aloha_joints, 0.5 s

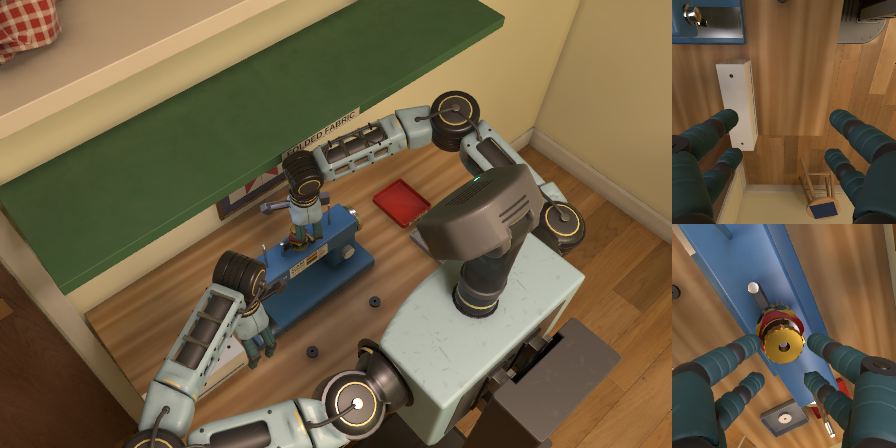R joints 101 13 -106 86 94 -79 98, 496 -14 246, 12 -7 -99, 89 -44 14, 36, tips 18 -26 131, 19 26 131, -19 25 131, -19 -25 131. L joints 111 75 -103 138 -83 95 -118, 334 256 297, 0 8 -100, -100 0 0, 72, tips 19 44 131, 19 -44 131, -19 -45 131, -19 44 131. Torso joints 769. Base. Camera -141 444 1349, 44 -38 -81, -65 -76 0
[1.936, 1.307, -1.790, 2.405, -1.451, 1.662, -2.058, 0.64, 0.019, 0.044, 0.131, 0.019, -0.044, 0.131, -0.019, -0.045, 0.131, -0.019, 0.044, 0.131, 1.768, 0.224, -1.847, 1.498, 1.643, -1.386, 1.709, 0.32, 0.018, -0.026, 0.131, 0.019, 0.026, 0.131, -0.019, 0.025, 0.131, -0.019, -0.025, 0.131, 0.769, 0.000, 0.000, 0.000]

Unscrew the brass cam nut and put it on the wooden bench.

[1.935, 1.308, -1.791, 2.405, -1.452, 1.662, -2.058, 0.65, 0.019, 0.044, 0.131, 0.019, -0.044, 0.131, -0.019, -0.045, 0.131, -0.019, 0.044, 0.131, 1.767, 0.221, -1.848, 1.496, 1.711, -1.327, 2.880, 0.32, 0.018, -0.027, 0.131, 0.019, 0.026, 0.131, -0.019, 0.025, 0.131, -0.019, -0.025, 0.131, 0.770, 0.000, 0.000, 0.000]
